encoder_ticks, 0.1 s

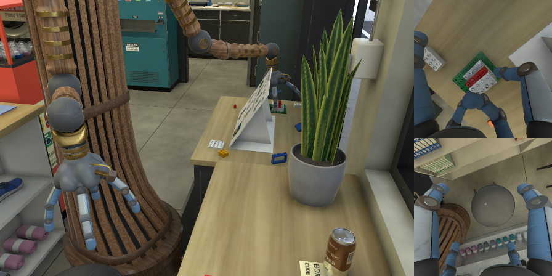R joints 21 -4 16 109 5 -99 99, 444 -499 899, 12 0 -99, -70 -71 -8, 195, tips 0 -110 179, 109 0 179, 0 109 179, -109 0 179. L joints 62 24 -8 61 9 -77 56, 466 782 811, 15 6 -99, 38 -93 1, 73, tips 0 46 177, 140 0 161, 1 -46 178, 26 0 113. Torso joints 586. Base. Camera 1064 -957 1487, -46 77 -45, 86 52 0
2288,1998,2231,3288,2109,918,3171,195,0,-110,179,109,0,179,0,109,179,-109,0,179,2751,2318,1960,2746,2147,1171,2691,73,0,46,177,140,0,161,1,-46,178,26,0,113,586,0,0,2048

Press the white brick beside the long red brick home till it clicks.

2288,1998,2231,3288,2109,918,3171,195,0,-110,179,109,0,179,0,109,179,-109,0,179,2751,2318,1960,2744,2147,1172,2691,83,0,51,178,141,0,161,0,-51,178,26,0,113,586,0,0,2048
